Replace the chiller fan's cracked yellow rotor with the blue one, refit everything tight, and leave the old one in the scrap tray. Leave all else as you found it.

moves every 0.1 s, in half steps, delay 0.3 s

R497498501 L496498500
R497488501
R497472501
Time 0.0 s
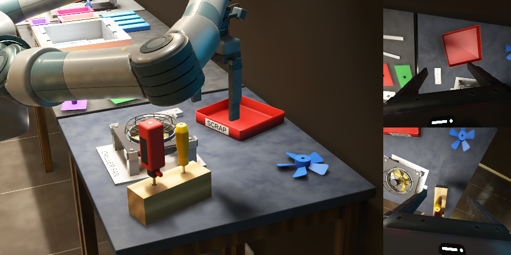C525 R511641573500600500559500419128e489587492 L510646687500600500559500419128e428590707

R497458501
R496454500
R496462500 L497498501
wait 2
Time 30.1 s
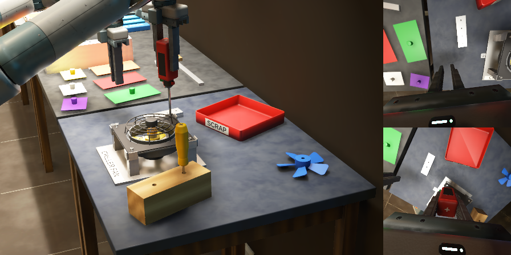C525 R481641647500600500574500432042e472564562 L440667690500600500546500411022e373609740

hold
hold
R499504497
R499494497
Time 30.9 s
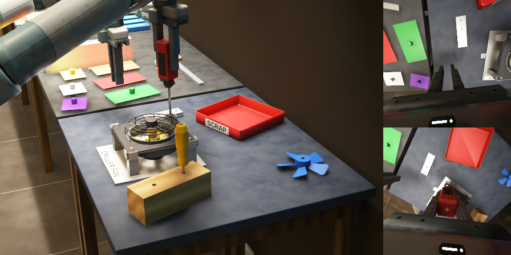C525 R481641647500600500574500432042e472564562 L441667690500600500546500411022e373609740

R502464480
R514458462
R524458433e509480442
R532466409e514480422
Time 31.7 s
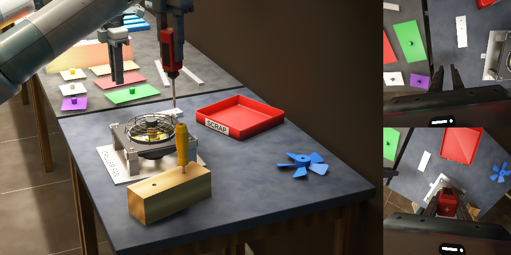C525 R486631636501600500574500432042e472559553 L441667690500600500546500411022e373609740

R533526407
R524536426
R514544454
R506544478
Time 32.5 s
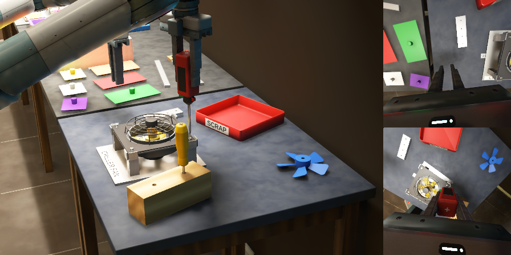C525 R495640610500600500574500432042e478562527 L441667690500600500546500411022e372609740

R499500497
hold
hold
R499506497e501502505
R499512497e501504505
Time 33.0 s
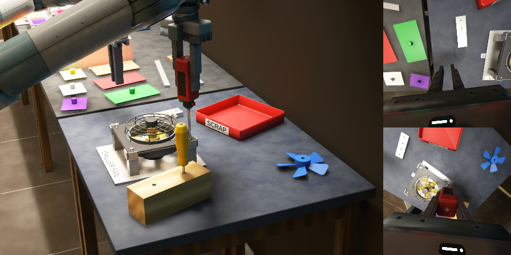C525 R495642610500600500574500432042e479564527 L440667690500600500546500411022e372609740

R499514497e503506507
Re504508505
R501516498
hold
hold
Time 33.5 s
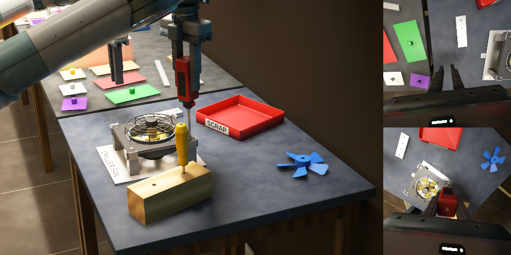C525 R495642610500600500574500432042e479564527 L440667690500600500546500411022e372609740

hold
hold
R499516497
hold
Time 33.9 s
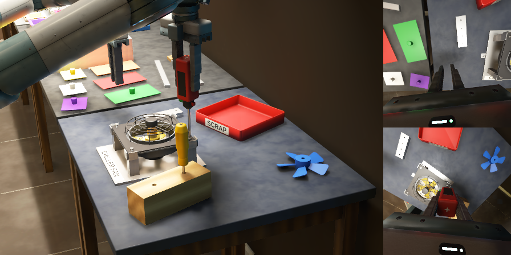C525 R495642610500600500574500432042e479564527 L440667690500600500546500411022e372609740

R499516497
hold
hold
hold
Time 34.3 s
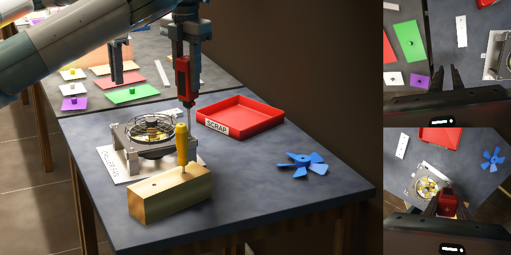C525 R495642610500600500574500432042e479564527 L440667690500600500546500411022e373609740

hold
hold
hold
hold
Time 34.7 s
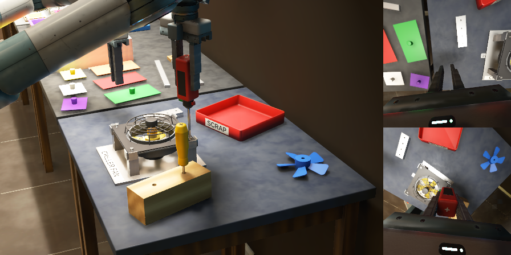C525 R495641610500600500574500432042e479563527 L440667690500600500546500411022e373609740

R501518498
hold
hold
hold
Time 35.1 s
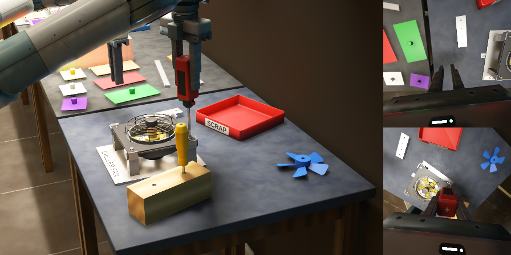C525 R495641610500600500574500432042e479563527 L440667690500600500546500411022e373609740

R499518497
hold
hold
hold
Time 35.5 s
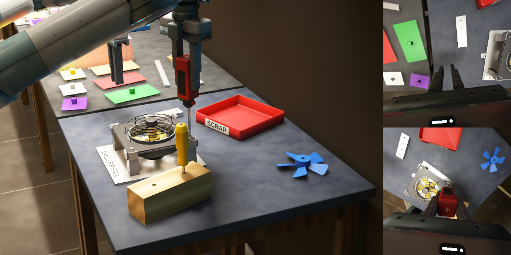C525 R495641610500600500574500432042e479563527 L440667690500600500546500411022e373609740

hold
hold
hold
hold
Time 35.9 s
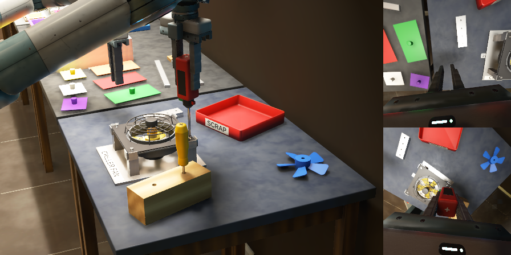C525 R495641610500600500574500432042e479563527 L440667690500600500546500411022e373609740

hold
hold
hold
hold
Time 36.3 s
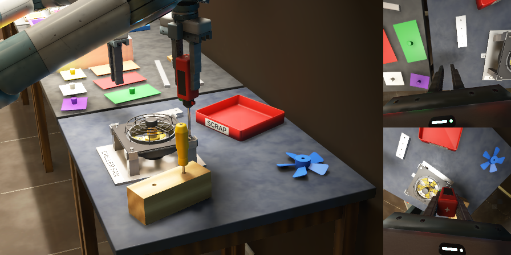C525 R495641610500600500574500432042e479563527 L440667690500600500546500411022e373609740

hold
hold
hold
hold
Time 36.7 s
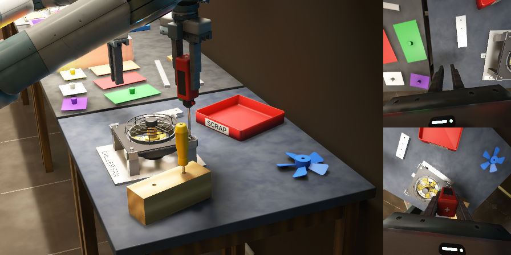C525 R495641610500600500574500432042e479563527 L440667690500600500546500411022e373609740

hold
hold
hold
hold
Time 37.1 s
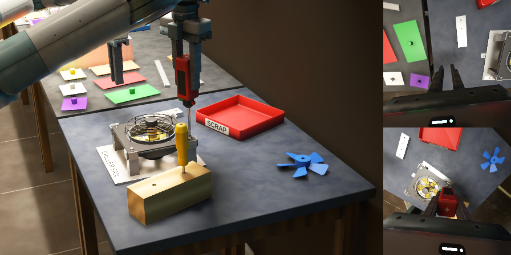C525 R495641610500600500574500432042e479563527 L440667690500600500546500411022e373609740

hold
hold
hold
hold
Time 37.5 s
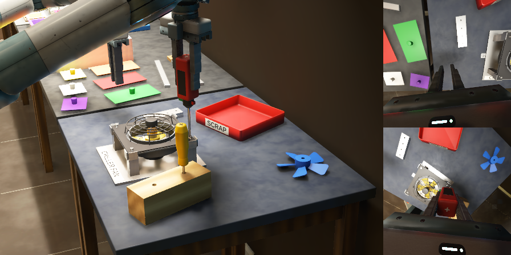C525 R495641610500600500574500432042e479563527 L440667690500600500546500411022e373609740

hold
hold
R499506497 L501502475
R499494497 L503504448e535498488
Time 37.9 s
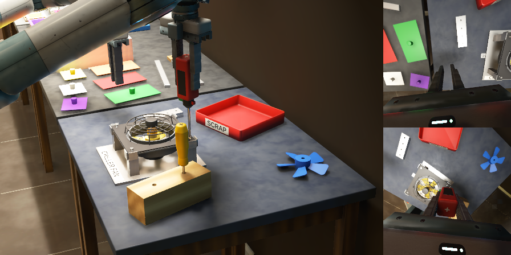C525 R495641610500600500574500432042e479563527 L440667690500600500546500411022e373609740

R499484497 L505508414e560494478
R499476497 L509508393
R498470496 L506508382
R495470492 L505508377
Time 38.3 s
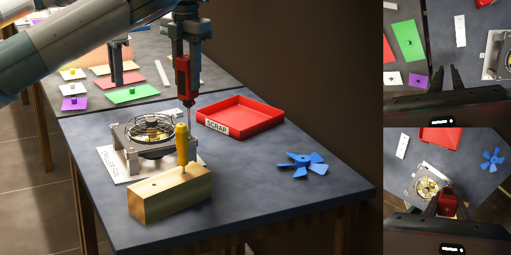C525 R495641610500600500574500432042e479563527 L441667687500600500546500411022e374609740

R487466476500502500500 L505510377
R478462452500506500500 L506512378
R464462417500510500500e482474421 L506512378
R453466392500512500500e476474397 L506510378
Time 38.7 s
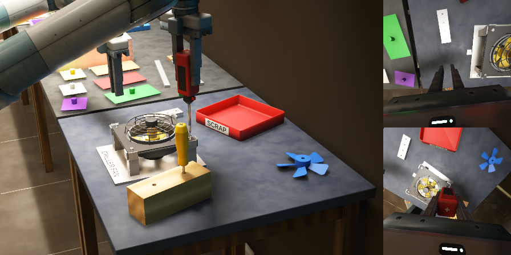C525 R495638610500600500574500432042e478562527 L442669669500600500546500411022e388608734

R446474376500512500500e473480383 L504508388
R444480373499514502500e470490379 L504508404
R442486372499514502500e467498377 L504506428
R441490373499514502500e462506377 L503504448
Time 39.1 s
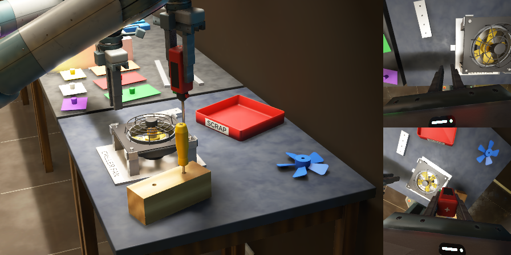C525 R491632599501600500571500429042e475557515 L444671649500600500546500411022e405609724

R441492373499512502500e458512376 L501502471
R442494372499512502500e453520376
R442494372499514502500e448526377 L498500496
R441496373499514502500e444534380
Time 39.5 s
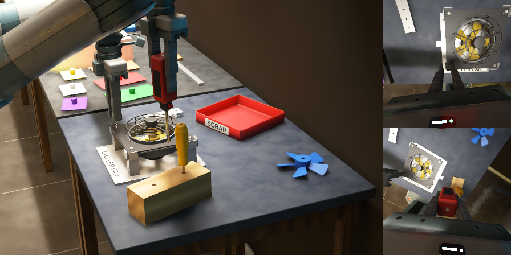C525 R481630578501600501565500424042e469556493 L445672635500600500546500411022e416609714

R441496373499514502500e440544382
R443498377497514501500e439552384
R449498387497512501500e443556398
R456498403497510501500e448554412
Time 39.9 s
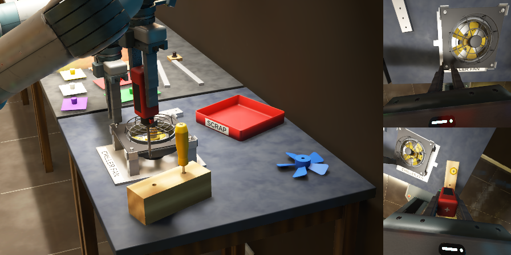C525 R472629556501600501559500419042e460560471 L445673633500600500546500411022e417609713

R464498424499508502500e457544436
R472498446
R484496469
R492496486498502499500
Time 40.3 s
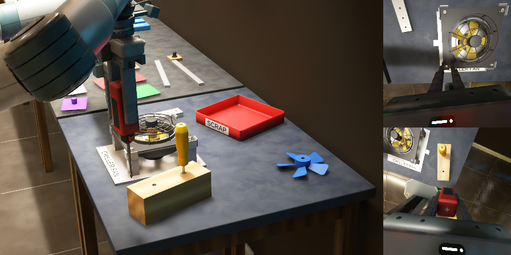C525 R464630537501600501553500415042e449569453 L445673633500600500546500411022e417609713

R497496498
hold
hold
hold
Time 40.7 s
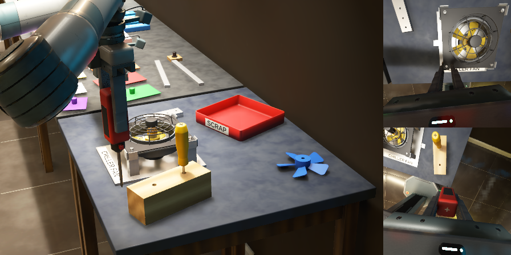C525 R461630529500600501551500414042e445574447 L445673633500600500546500411022e417609713

hold
hold
R497496505 L495500504
hold
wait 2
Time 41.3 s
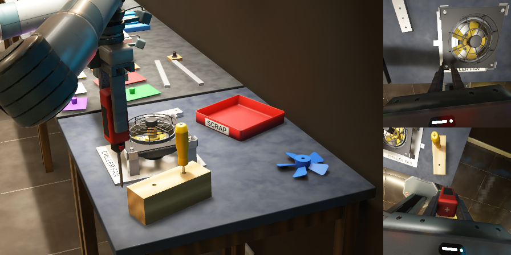C525 R461630529500600500550500414042e445574447 L445673633500600500546500411022e417609713

hold
L499510502
L499520502
L499524502
L497520501
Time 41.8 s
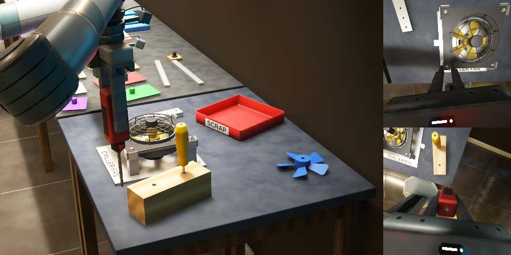C525 R461630530500600500550500414042e445573447 L445673633500600500546500411022e417609713

hold
hold
hold
L497500501500500500478
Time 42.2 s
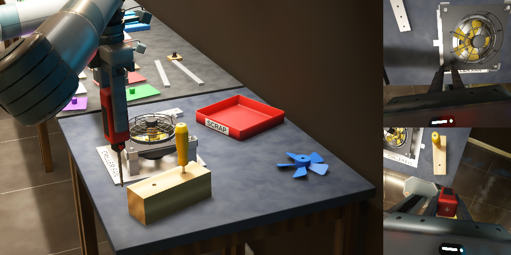C525 R461630530500600500550500414042e445573447 L445676633500600500546500411022e417612713

hold
hold
hold
hold
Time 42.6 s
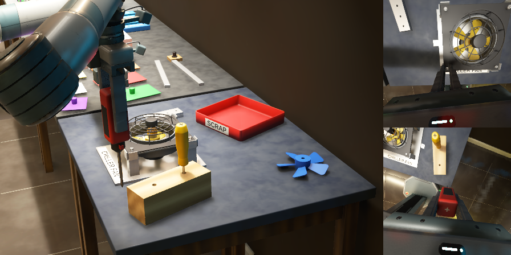C525 R460630530500600500550500414042e445573447 L445677633500600500546500411008e417612713

hold
L499494502500484500500
L499484502500472500500
L499462502500472500500
L500442507
L518438532500496500500
L539448563500504500500
